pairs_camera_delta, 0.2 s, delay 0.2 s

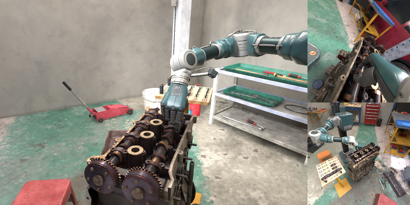R 79 81 708, -1 93 37, -32 35 -88, 4, tips 16 32 124, 16 59 126, 6 44 66, -10 40 58, -21 40 53. Base. Camera 1102, 1 -93 -37

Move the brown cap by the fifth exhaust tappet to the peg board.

position x=+12 y=-52 z=+12 rotation rx=+0.5 ry=+8.6 rz=+3.5 grip=-4 thumb thumb_x=+0 thumb_y=+11 thumb_z=-3 index index_x=+2 index_y=-11 index_z=-3 middle middle_x=+0 middle_y=+0 middle_z=-3 ring ring_x=+0 ring_y=+1 ring_z=-2 little little_x=+0 little_y=+1 little_z=-2 | base forward=+0 left=+0 turn_left=+0.0
